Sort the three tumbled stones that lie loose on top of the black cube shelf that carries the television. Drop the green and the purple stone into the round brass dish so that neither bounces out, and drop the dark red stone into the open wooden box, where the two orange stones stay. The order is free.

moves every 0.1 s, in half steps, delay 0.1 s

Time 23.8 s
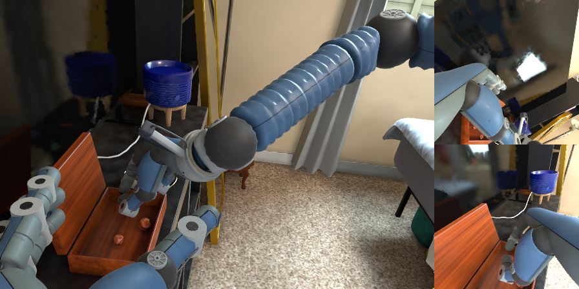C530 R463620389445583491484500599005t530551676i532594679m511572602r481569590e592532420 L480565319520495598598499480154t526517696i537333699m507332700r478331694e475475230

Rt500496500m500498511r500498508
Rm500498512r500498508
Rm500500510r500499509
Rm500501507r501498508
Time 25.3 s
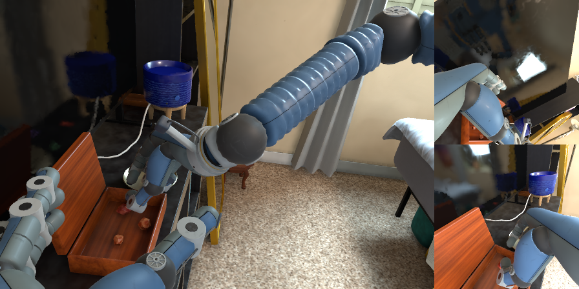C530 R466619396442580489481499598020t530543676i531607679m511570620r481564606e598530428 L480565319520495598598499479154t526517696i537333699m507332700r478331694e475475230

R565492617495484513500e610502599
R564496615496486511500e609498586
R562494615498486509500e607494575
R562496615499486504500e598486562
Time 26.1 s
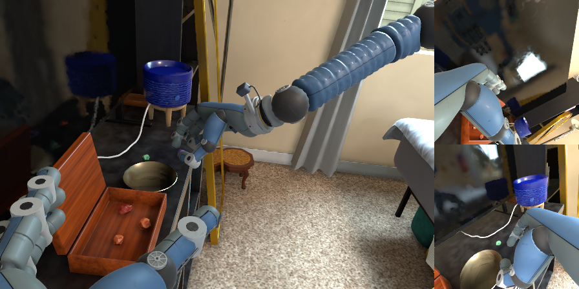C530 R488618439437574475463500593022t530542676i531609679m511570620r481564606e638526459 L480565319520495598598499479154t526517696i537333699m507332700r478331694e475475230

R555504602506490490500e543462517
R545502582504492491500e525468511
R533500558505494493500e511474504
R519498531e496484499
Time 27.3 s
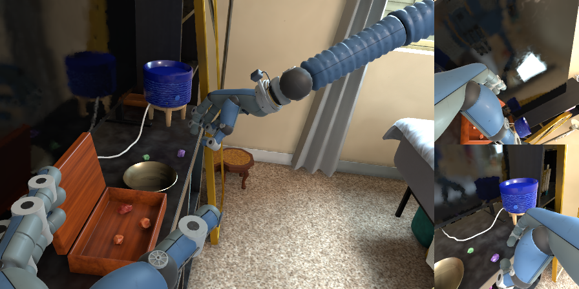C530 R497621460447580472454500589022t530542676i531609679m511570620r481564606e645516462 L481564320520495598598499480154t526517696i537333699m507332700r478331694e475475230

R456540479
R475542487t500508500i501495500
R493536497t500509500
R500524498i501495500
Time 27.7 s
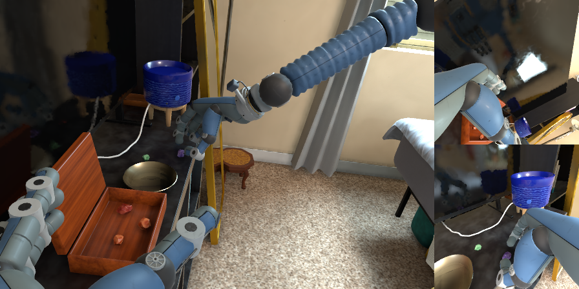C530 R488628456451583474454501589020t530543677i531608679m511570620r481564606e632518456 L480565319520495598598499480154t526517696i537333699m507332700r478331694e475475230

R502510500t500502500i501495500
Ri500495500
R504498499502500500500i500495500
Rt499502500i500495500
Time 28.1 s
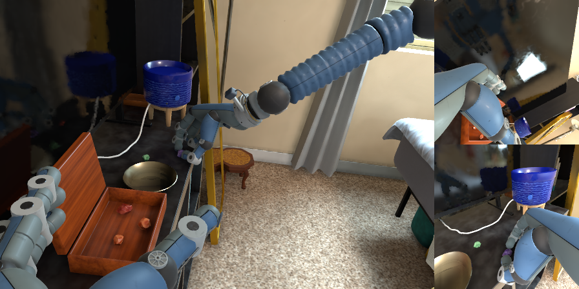C530 R488631456450583474454500589009t530550676i532600679m511570620r481564606e632521456 L481565319520495598598499480154t526517696i537333699m507332700r478331694e475475230

Rt499503500i500495500
Rt499500499i500499499
Rt500502499i501497498m500500497r500501497
R502500502t500504498i501495497m500499495r500500495
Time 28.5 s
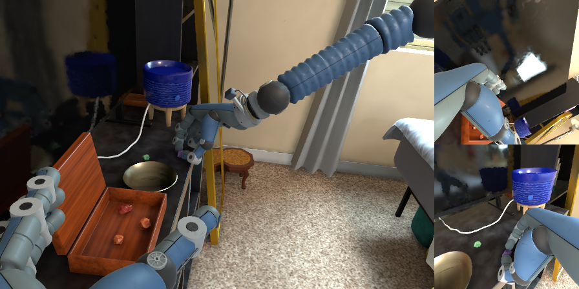C530 R488631456450583475454500589007t530551676i532597679m511570620r481564606e631521456 L480565319520495598598499480154t526517696i537333699m507332700r478331694e475475230

Rt500503498i500496498m500499495r500500495
Rt500504498i500496498m500500495r500500495
Ri501496498m500500495r500501495
Rt500502499i500498499m500500495r500501495
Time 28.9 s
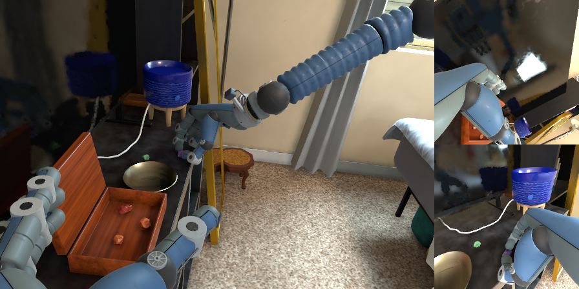C530 R488631456450583475454500589006t530551675i532596678m511570614r481565600e631521456 L480565319520495598598499480154t526517696i537333699m507332700r478331694e475475230

Rt500503499i500497499m500500495r500501496
R504496499t500504499m500500495r500501496
R504490499t500502500i500498500m500500495r500501496e495502497
R504480499i500498499m500501496r500502497e493496497
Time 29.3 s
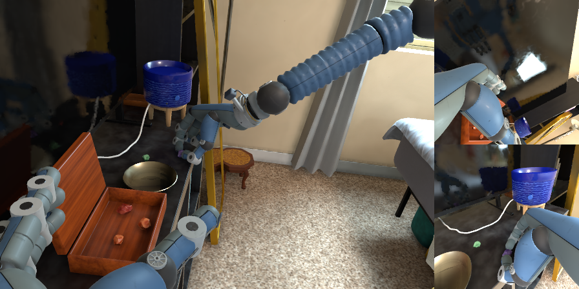C530 R488631456450583475454500589006t530551675i532596678m511570607r481566594e631521456 L480565319520495598598499480154t526517696i537333699m507332700r478331694e475475230

R502468500t500501500i500498499m500502498e493484497
R502458498t500503500i500497499m500501500r500501501e495474497
R502448498m500500501e495466497
R502446498m500500502e497462497
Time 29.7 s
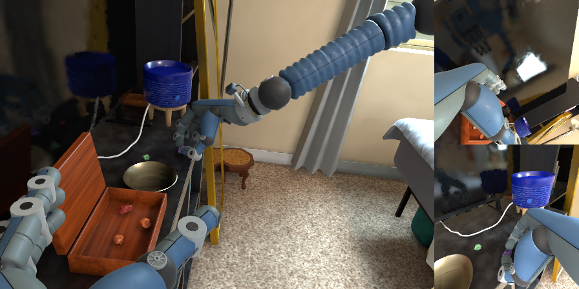C530 R488627457450583475454499589007t530551676i532596678m511571603r481568592e633518456 L480565319520495598598499480154t526517696i537333699m507332700r478331694e475475230

R502460500t501504499i501496499
Rm500500499
Rt501505498i501495498r500500499
Rt500503499i500497499
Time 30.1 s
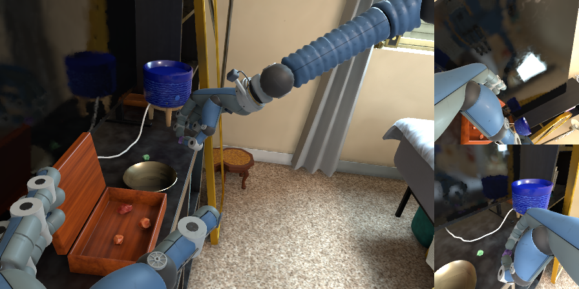C530 R488620456450583475454499589007t530551676i532596679m511571604r481568593e633513457 L480565319520495598598499480154t526517696i537333699m507332700r478331694e475475230

hold
R503498495498500500500m500500501r500500501
R497498484497498505500t501503499
R489498470494496511500
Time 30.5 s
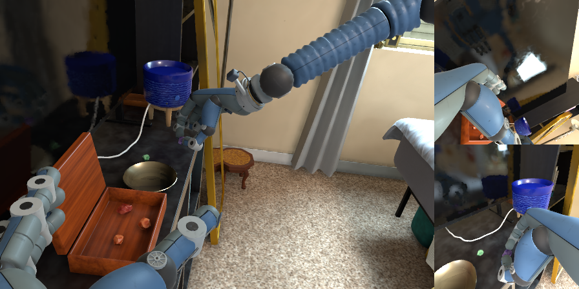C530 R488620456450583475454500589006t530551676i532596679m511571603r481568592e633513457 L480565319520495598598499480154t526517696i537333699m507332700r478331694e475475230

R480498447490492519500
R474498428488490521500m500500501r500499501
R467498417489488517500t501504498i501496498m500500499r500500499
R464496412494488510500t501505498i501495498e472544484
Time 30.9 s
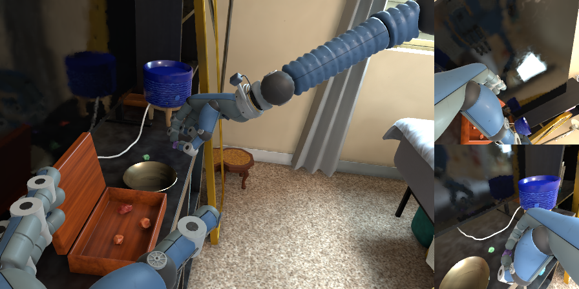C530 R483620447445577468450500587007t530551676i532596679m511571604r481568593e635520458 L480565319520495598598499479154t526517696i537333699m507332700r478331694e475475230

R462496410502488500500i501496498m500501498r500501498
R464498414507488492500t500503499i500497499m500501498
R469502425510488488500m500501500
R477508444511490485500t500504499i500496499
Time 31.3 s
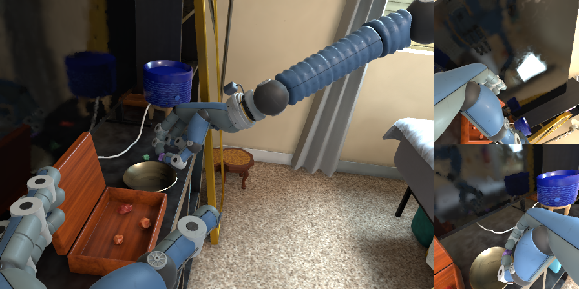C530 R476620430446576463443500582007t530551676i532596679m511572602r481569591e628523454 L480565319520495598598499480154t526517696i537333699m507332700r478331694e475475230

R488512466509494486500t501505498i501495498m500499500
R496512482508496490500t501504499i501496498m500500499
R501506496t500501499i500499499
R503502497t500499500i500501500m500501500
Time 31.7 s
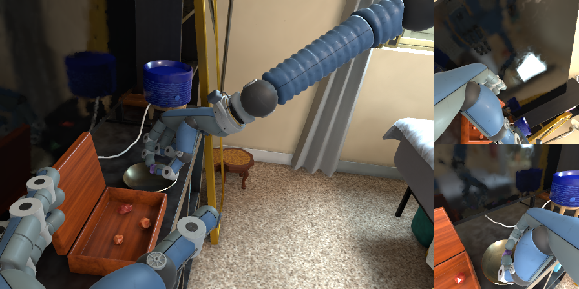C530 R473623423455582465440500580007t530551676i532596679m511572602r481569591e617516447 L480565319520495598598499480154t526517696i537333699m507332700r478331694e475475230

Rt500498500i500502500
Rt500497500i499503500
Rt500496500i499504500
Rt500495500i499507500m500498508r500498507
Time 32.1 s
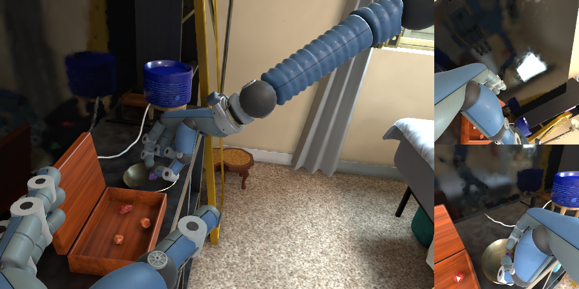C530 R473624422455583466439500579010t530549676i532598679m511573602r481569591e616516446 L480565319520495598598499480154t526517696i537333699m507332700r478331694e475475230

Rm500497512r500496510
Rm500498512r500497510
Rm500500508r500499507
Rm500500505r500500505
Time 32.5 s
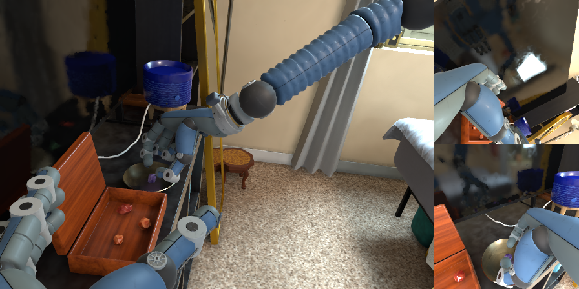C530 R473624422455583466439500579017t530544676i531605679m511570614r481565601e616516446 L480565319520495598598499480154t526517696i537333699m507332700r478331694e475475230

hold
hold
Rm499500501r500500501
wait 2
R501484506498494502500
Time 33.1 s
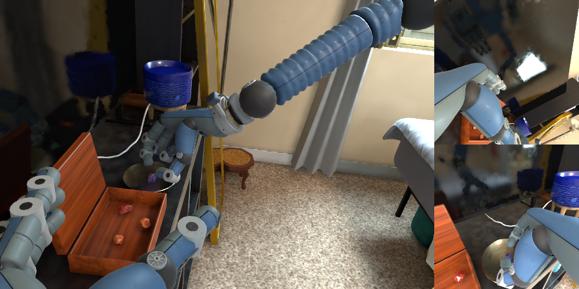C530 R473624422455583466439500579017t530544676i531605679m510569619r481565606e616516446 L480565319520495598598499480154t526517696i537333699m507332700r478331694e475475230

R500474516495486505500
R497470544492476508500
R496476566490470508500
R493484581493466508500
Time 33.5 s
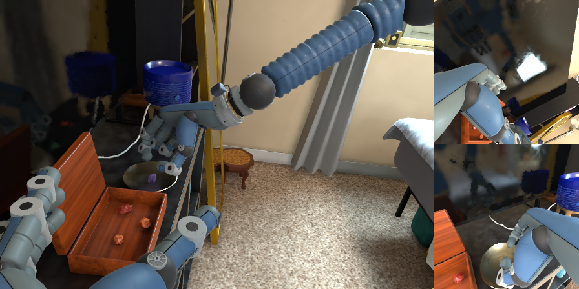C530 R472621426457580458431501572017t530544676i531605679m510569619r481565606e618514448 L480565319520495598598499480154t526517696i537333699m507332700r478331694e475475230

R492486584497468507500
R490488582504468501500e423480431
R490490582509470496500e420512427
R492496575515470493500e425542429
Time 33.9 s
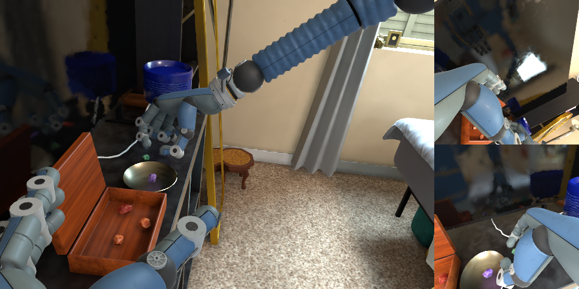C530 R471620441466578447416501554017t530544676i531605679m510569619r481565606e611507441 L480565319520495598598499480154t526517696i537333699m507332700r478331694e475475230

R492496567519474492500e438566440
R494498555521478493500
R495498542517484494500
R500498527514490497500 L504496499
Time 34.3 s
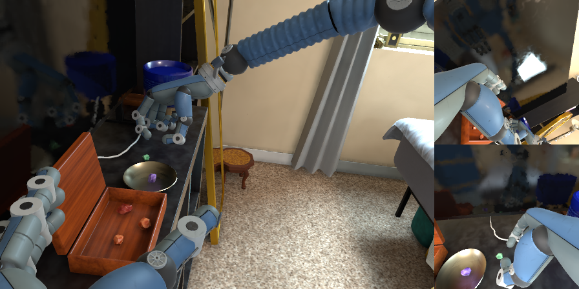C530 R470620454480584450407501538017t530544676i531605679m510569619r481565606e600516431 L480565319520495598598499480154t526517696i537333699m507332700r478331694e475475230

hold
hold
hold
R506496499
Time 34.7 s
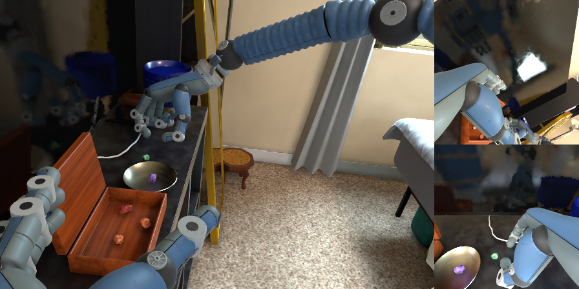C530 R469620457483586453406501535017t530544676i531605679m510569619r481565606e598522428 L480565319520495598598499480154t526517696i537333699m507332700r478331694e475475230

hold
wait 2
R510494498
hold
hold
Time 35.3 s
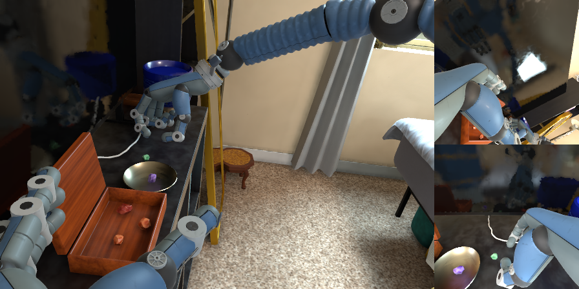C530 R469620457483587453406500535017t530544676i531605679m510569619r481565606e598521429 L480565320520495598598499480154t526517696i537333699m507332700r478331694e475475230

hold
hold
hold
R497500478504500499500
R489506461508500498500
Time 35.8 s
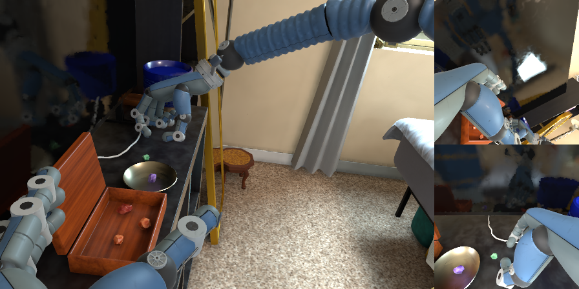C530 R469620457483587453406500535017t530544676i531605679m510569619r481565606e598521429 L480565320520495598598499480154t526517696i537333699m507332700r478331694e475475230

R482518447510500498500
R482530449509500496500
R487538462507500496500
R495540479t500504500i501495500
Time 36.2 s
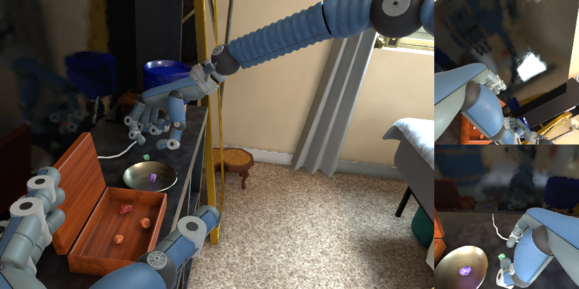C530 R466624449484589457406500535017t530544676i531605679m510569619r481565606e595518425 L480565319520495598598499480154t526517696i537333699m507332700r478331694e475475230

R502530491t500505500i501494500
R505520497500500502500i501494499
R506508499t499503500i500494499
Ri500495500
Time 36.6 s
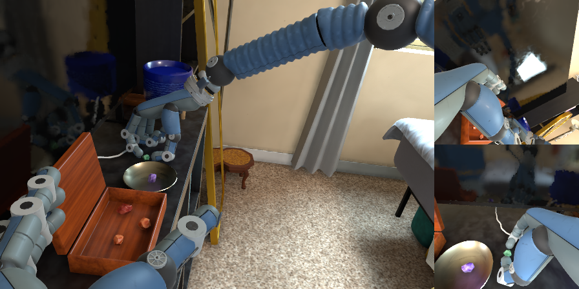C530 R464631447485590459406501535010t530548676i532600679m510569619r481565606e593523422 L480565320520495598598499480154t526517696i537333699m507332700r478331694e475475230

Rt500502500i501495500
Rt500503500i501495500
Rt500504500i501495500
Rt500504500i500497500
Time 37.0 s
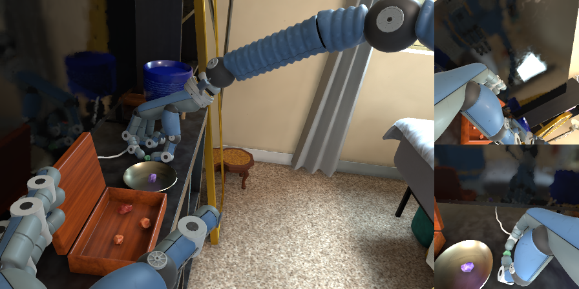C530 R464631447485590459406500535005t530551676i533594679m510569619r481565606e593524422 L480565319520495598598499480154t526517696i537333699m507332700r478331694e475475230

Rt500504500
Rt499500500
Rt499502499i500496498m500501498r500500498
Rt500504498i501493497m501499495r500500495
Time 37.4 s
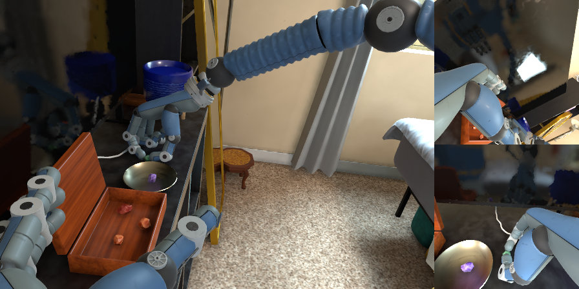C530 R464631447485590459406500535001t530554676i533592679m510569619r481565606e593524422 L480565319520495598598499480154t526517696i537333699m507332700r478331694e475475230

Rt500505498i501493497m501499495
R508496498t500507498i501493498m500500495r500500495
R507490496m500500495r500500495
R507480496m500500495r500501495
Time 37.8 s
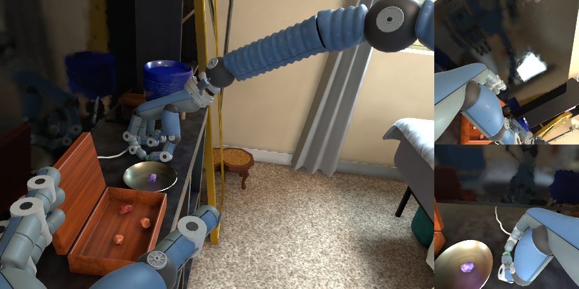C530 R464631447485590459406500535000t530554676i533590678m511569613r481565601e593524422 L480565319520495598598499480154t526517696i537333699m507332700r478331694e475475230

R505468497t500506497i501495498m500500495r500501496
R506456499t500505498i500498499m500500495r500501496
R506446501t500504498m500501496r500501496
R506446501m500502497r500502497
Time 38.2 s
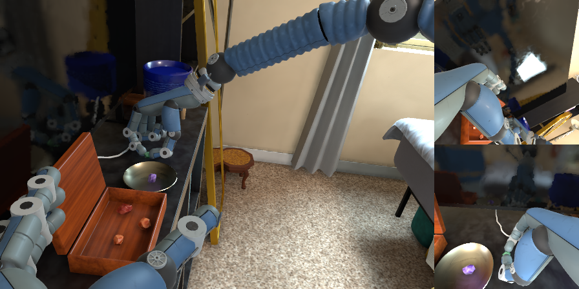C530 R464627446485590459406500535000t530554677i533589678m511569607r481566595e593519423 L480565320520495598598499479154t526517696i537333699m507332700r478331694e475475230

R506460499t501505498m500502498
R506480499t501506497i501496498m500501498r500501499
Rm500501498r500501499
hold
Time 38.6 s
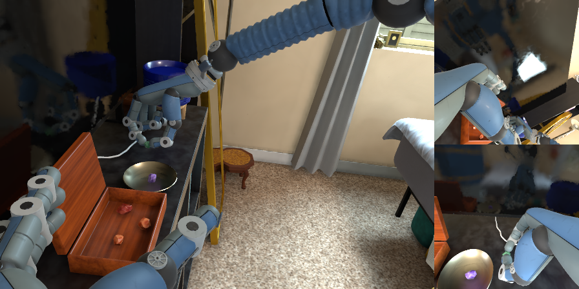C530 R465620447485590459406500535001t530554677i533589678m511572603r481568592e594512423 L480565319520495598598499480154t526517696i537333699m507332700r478331694e475475230

Rt500504498i500498500
R507496496m500499501r500499501
R508496490495506503500m500499502
R510498479491510504500m500499503r500499502
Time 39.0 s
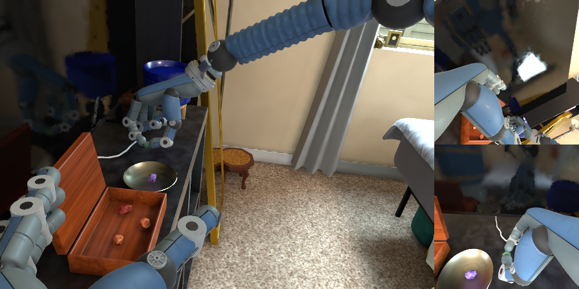C530 R465620447485590459406500535001t530554676i533590679m511572602r481569591e594513423 L480565320520495598598499480154t526517696i537333699m507332700r478331694e475475230

R515498466485518507500
R518498453480524511500
R522498444478528511500i501497498
R523498438480530511500t501505498i501496498m500501499r500500499
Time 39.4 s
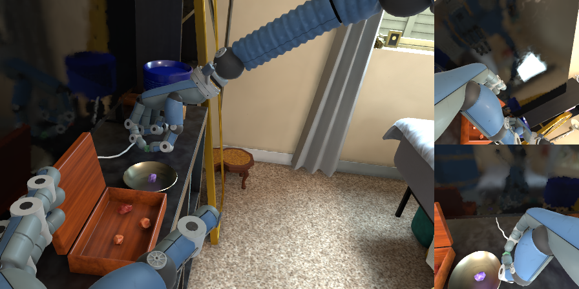C530 R465620441476585454411500545001t530554676i533590679m511571605r481568593e598506428 L480565319520495598598499479154t526517696i537333699m507332700r478331694e475475230

R524500431485530507500m500501498r500501498
R523502427489530505500t501507497i501495498m500501497
R522502425494532501500e542552544
R521502428500530498500i501494498r500500499e514542517
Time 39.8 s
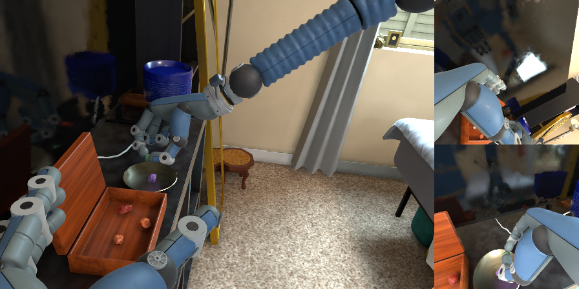C530 R468620428462580453422499563001t530554676i533590679m511572603r481568591e612508442 L481565319521495598598499479154t526517696i537333699m507332700r478331694e475475230

R516508435503526495500t501508497e490524494
R513514448505520493500
R509518465503514493500
R504518483501508496500t500506497i500496498
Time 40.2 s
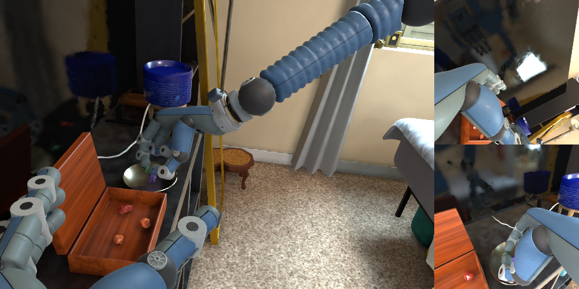C530 R471621418455581463436499577001t530554677i533589679m511572602r481568590e615514445 L480565319520495598598499479154t526517696i537333699m507332700r478331694e475475230

R503512495501504496500t500502499i500498499
Rt500499500i500501500
Rt500498500i500502500
Rt500497500i500503500
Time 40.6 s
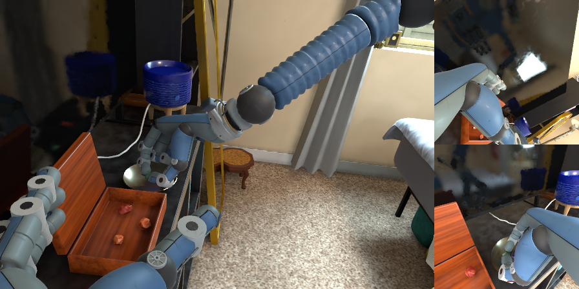C530 R471624416455583466440500580002t530553677i533590679m511572602r481568590e612514443 L480565320520495598598499480154t526517696i537333699m507332700r478331694e475475230

Rt500495500i499507500m500499502r500499502
Ri499509500m500499508r500498508
Rt500499500m500500509r500496510
Rm500500510r500498510
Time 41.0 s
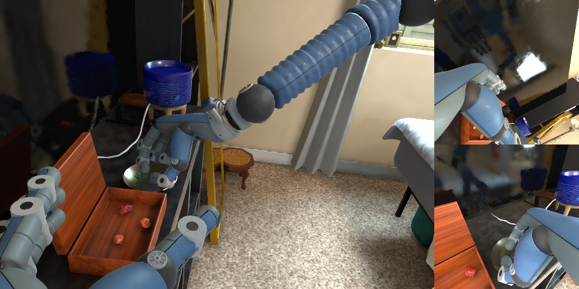C530 R471624416456583466439500580009t530549677i532597679m511571605r481567594e612513443 L480565319520495598598499480154t526517696i537333699m507332700r478331694e475475230

Rt500501499m500499509r500499507
Rm500499507r500500505
hold
Rm499500502
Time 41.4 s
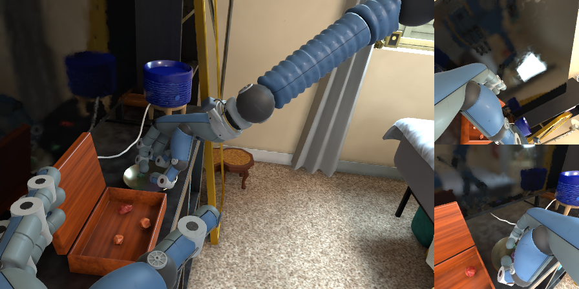C530 R471624416456583466439500580010t530549676i532600679m511570618r481564605e612513443 L480565320520495598598499480154t526517696i537333699m507332700r478331694e475475230

hold
Rm500500501
Rr500500501
hold
hold
R502498500
R500498500
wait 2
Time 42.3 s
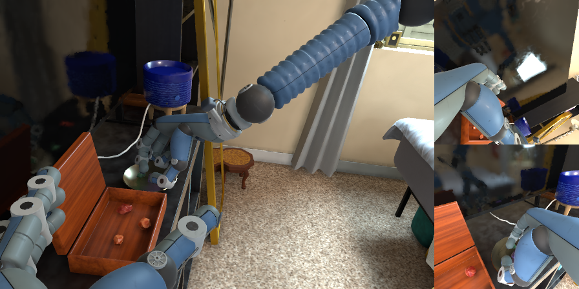C530 R471624416456583466439500579010t530549676i532600679m511570620r481564607e612514442 L480565319520495598598499480154t526517696i537333699m507332700r478331694e475475230

hold
R504478499498500502500
R506456499497500505500t500497500i499503499
R514428497495500507500
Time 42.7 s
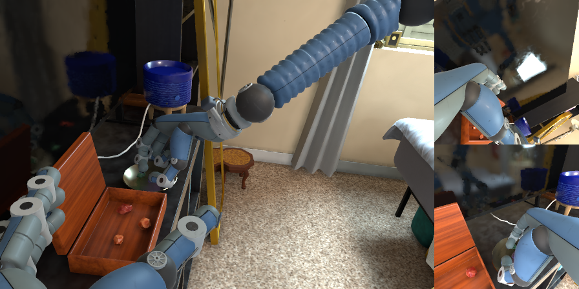C530 R471622415455582466439500580010t530549676i532601679m511570620r481564607e612513443 L480565320520495598598499480154t526517696i537333699m507332700r478331694e475475230

R523414495493500508500t500497500i499504500e536462523
R539408489492500510500t500497500i500503500
R552414486490498510500t500497500i500503500
R569428481490498510500t500495500i499504500
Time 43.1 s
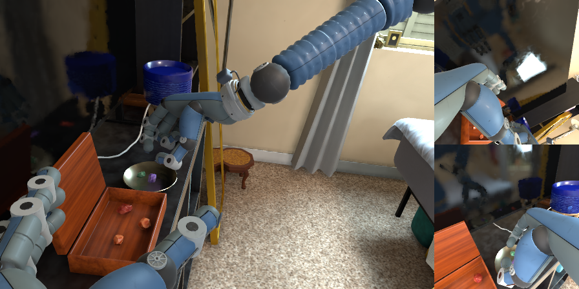C530 R475607414450578463440499580016t529545676i531605678m511570620r481564607e619507448 L480565319520495598598499479154t526517696i537333699m507332700r478331694e475475230

R583448477490498510500t500497500i499503500
R587468475492498508500t500495500i499505500
R581484476492496508500t500497500i500502500e565528537
R563494480493496506500t500495504i499505504e551530528
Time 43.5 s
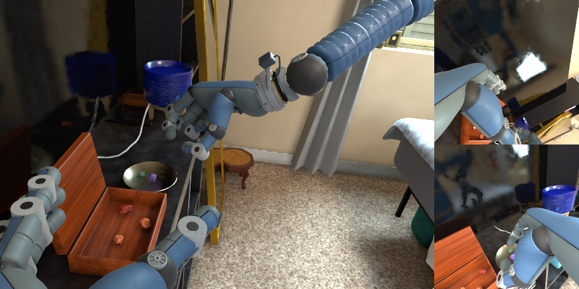C530 R489597410445573461441498580024t529540676i530610678m511570620r481564607e634505456 L481565319521495598598499479154t526517696i537333699m507332700r478331694e475475230

R548500485493496504500
R527500492
Rt500498502
hold
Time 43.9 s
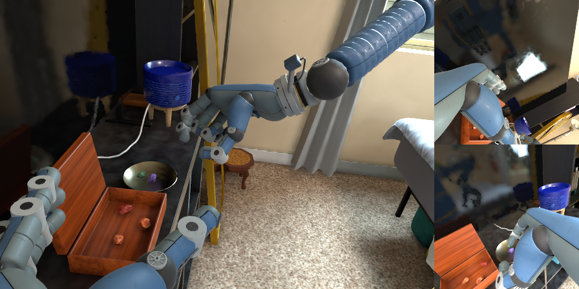C530 R497597408443570458440499580030t529536680i529615682m511570620r481564607e643509461 L480565320520495598598499479154t526517696i537333699m507332700r478331694e475475230

Rt499499500
Rt499501499
R504498499
hold
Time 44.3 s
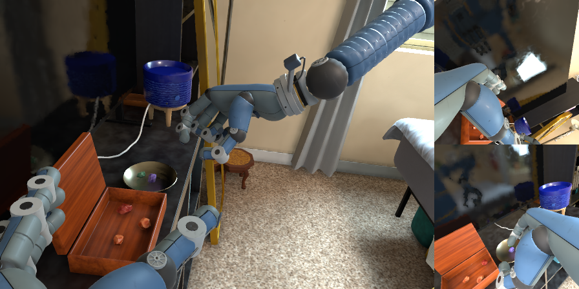C530 R497597408444570457439500579031t529536680i529615682m511570620r481564607e643509461 L480565320520495598598499480154t526517696i537333699m507332700r478331694e475475230

hold
hold
hold
hold
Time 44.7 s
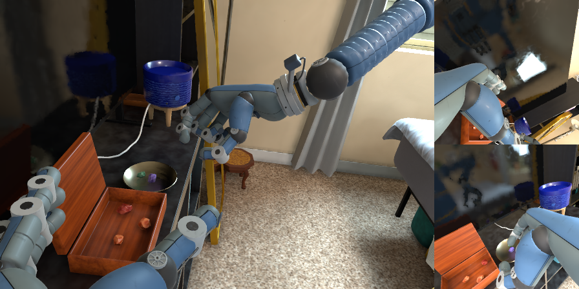C530 R497597408444570457439500579030t529536680i529615682m511570620r481564607e643509461 L480565320520495598598499480154t526517696i537333699m507332700r478331694e475475230

hold
hold
hold
